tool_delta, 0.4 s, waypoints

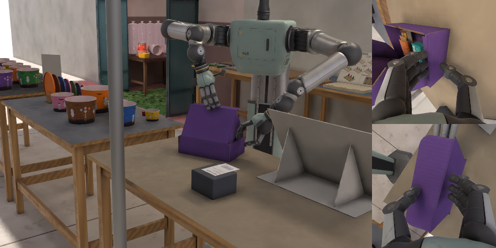R 129 404 1897, 36 93 -7, -21 1 -98, 60, tips 0 -40 145, 23 38 147, 0 38 147, -23 38 146. L 255 546 1825, -64 73 25, 59 67 -44, 24, tips 0 21 145, 23 -23 147, 0 -21 146, -23 -19 146. Base. Camera 625, 0 25 97, 100 -1 0

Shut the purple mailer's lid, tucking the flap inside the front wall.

R491495515500500500499t500501500i500500500m500500500r500500500 L501505503498500500497t500500500i500509498m500504500r500500500 B500500500
